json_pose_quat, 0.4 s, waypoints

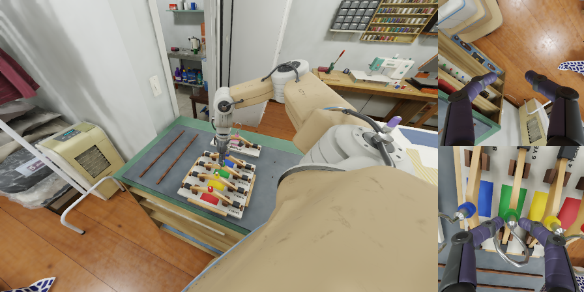R 367 -422 118, 0 0 -100, -47 88 0, 21, tips 0 -19 146, 0 18 147. L 374 249 227, -1 0 -100, 39 92 0, 41, tips 0 29 146, 0 -29 146. Base. Head -48 43. Camera 72 -63 648, 49 -55 -68, -75 -67 0
{"right": {"position": [0.367, -0.422, 0.118], "rotation": [0.001, 0.241, -0.970, -0.001], "gripper": 0.021, "thumb": [0.000, -0.019, 0.146], "index": [0.000, 0.018, 0.147]}, "left": {"position": [0.374, 0.249, 0.227], "rotation": [0.003, -0.201, -0.979, -0.002], "gripper": 0.041, "thumb": [0.000, 0.029, 0.146], "index": [0.000, -0.029, 0.146]}, "base": [0.000, 0.000, 0.000], "head": [-0.842, 0.749]}

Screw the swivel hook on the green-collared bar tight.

{"right": {"position": [0.366, -0.421, 0.119], "rotation": [-0.001, 0.645, -0.764, 0.001], "gripper": 0.020, "thumb": [0.000, -0.018, 0.146]}, "left": {"position": [0.374, 0.248, 0.228]}}
